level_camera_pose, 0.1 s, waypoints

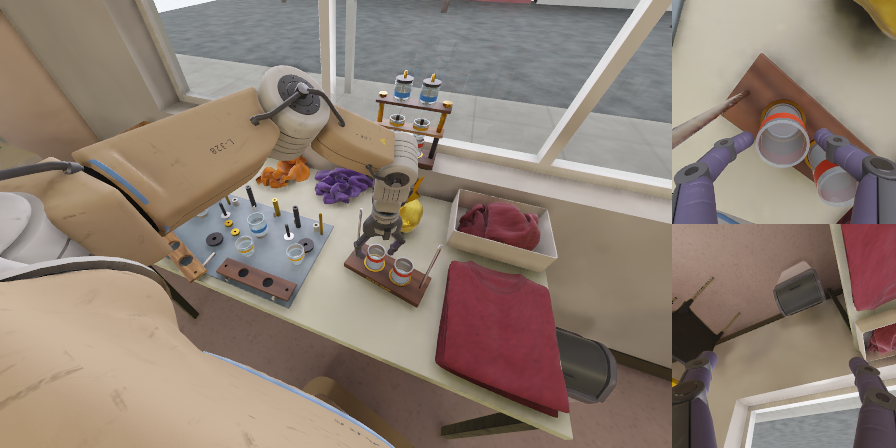R 602 257 20, 31 91 26, -63 0 77, 126, tips 0 -74 146, 0 74 147. L 107 558 396, 0 100 1, 99 0 15, 59, tips 0 38 146, 0 -38 146. Base. Head 36 48. Camera 627, 0 74 67, 100 0 0
R650564255531591526437500577126t500500500i500500500 L527640349500600501599500515059t500500500i500500500 B500500500 E500500

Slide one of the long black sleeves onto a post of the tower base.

R650564255531592526437500577126 L527619349500600501599500515060t500501500i500499500 E496500
